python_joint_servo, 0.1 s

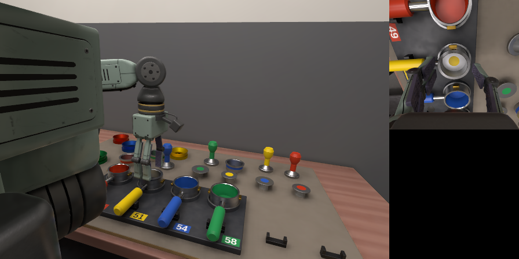R joints -75 101 68 135 66 97 30, 535 25 82, 0 0 -100, 100 -6 0, 67. Torso joints 570. Base. Camera 78 -225 336, 92 27 -27, 30 -95 6
arm.servo_j([-1.309, 1.770, 1.193, 2.359, 1.160, 1.686, 0.523])
arm.gripper.move(0.067)
torso.move(0.570)
base.move(0.000, 0.000, 0.000)

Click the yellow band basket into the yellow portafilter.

arm.servo_j([-1.308, 1.772, 1.190, 2.357, 1.157, 1.688, 0.523])
